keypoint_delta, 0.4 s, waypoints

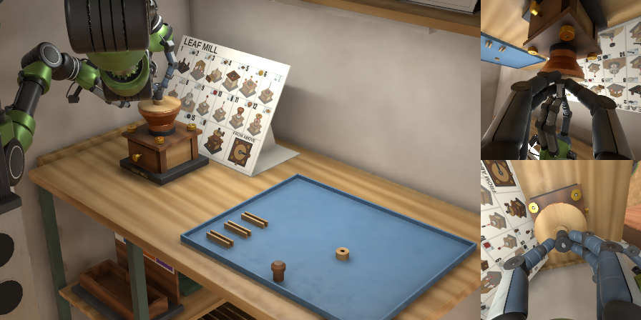R -224 644 1785, -2 100 -2, -80 -3 -59, 21, tips 0 -17 146, 12 20 146, -12 22 147. L -308 681 1778, 82 57 2, -2 0 100, 4, tips 0 13 145, 12 -8 147, -12 -9 145. Base. Camera 880, -1 44 90, 100 3 0

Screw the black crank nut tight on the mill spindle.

R500501499484500486513501515t500519490i500484495m500480494 L500502501500498495500498504t500493498i500505497m500505499 B500500500
